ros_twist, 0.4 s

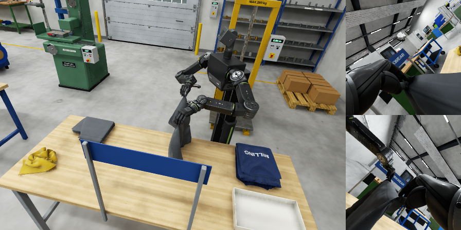R 435 124 435, 49 57 -66, 43 51 75, 0, tips 13 39 102, 17 49 106, 3 47 104, -11 43 102, -23 44 92. L 610 401 438, 54 19 -82, -77 -27 -57, 0, tips 13 -38 102, 17 -49 106, 3 -46 104, -11 -42 102, -23 -44 92. Base. Camera 1003 1236 1155, -32 -74 -58, -93 35 7

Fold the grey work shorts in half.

right_twist: {linear: {x: 0.013, y: -0.008, z: -0.106}, angular: {x: -0.06, y: 0.06, z: 0.06}}
right_gripper: {position: 0.000}
right_thumb: {thumb_x: 0.000, thumb_y: 0.000, thumb_z: 0.000}
right_index: {index_x: 0.000, index_y: 0.000, index_z: 0.000}
right_middle: {middle_x: 0.000, middle_y: 0.000, middle_z: 0.000}
right_ring: {ring_x: 0.000, ring_y: 0.000, ring_z: 0.000}
right_little: {little_x: 0.000, little_y: 0.000, little_z: 0.000}
left_twist: {linear: {x: 0.013, y: -0.009, z: -0.108}, angular: {x: -0.05, y: 0.13, z: 0.07}}
left_gripper: {position: 0.000}
left_thumb: {thumb_x: 0.000, thumb_y: 0.000, thumb_z: 0.000}
left_index: {index_x: 0.000, index_y: 0.000, index_z: 0.000}
left_middle: {middle_x: 0.000, middle_y: 0.000, middle_z: 0.000}
left_ring: {ring_x: 0.000, ring_y: 0.000, ring_z: 0.000}
left_little: {little_x: 0.000, little_y: 0.000, little_z: 0.000}
cmd_vel: {linear: {x: 0.000, y: 0.000}, angular: {z: 0.000}}
